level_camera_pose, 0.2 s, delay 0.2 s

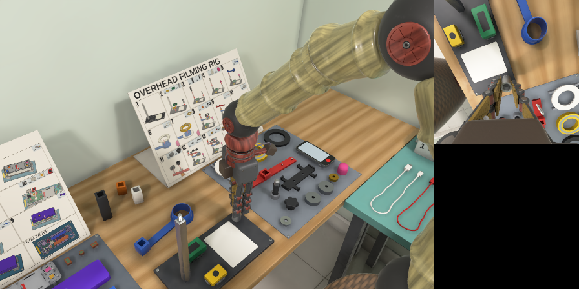R 54 729 631, 0 100 0, -43 0 90, 23. Base. Camera 795, 0 64 77, 100 0 0
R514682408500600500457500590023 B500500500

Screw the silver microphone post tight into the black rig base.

R513682408499600500548500588013
